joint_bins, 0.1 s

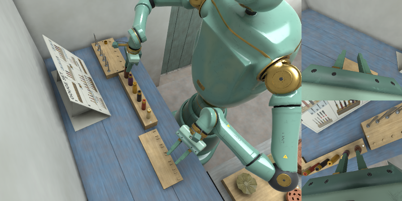R joints 44 58 -55 125 86 -109 -75, 407 -274 915, 23 -5 -97, -21 -98 0, 26. L joints 45 55 -72 138 37 -113 -54, 439 247 964, 78 19 -60, 24 -97 1, 36. Torso joints 361. Base. Camera 687 425 1814, -28 -45 -85, -89 45 6

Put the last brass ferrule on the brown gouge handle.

121 140 133 125 122 143 117 59 128 128 128 128 128 128 128 83 128 128 128 128
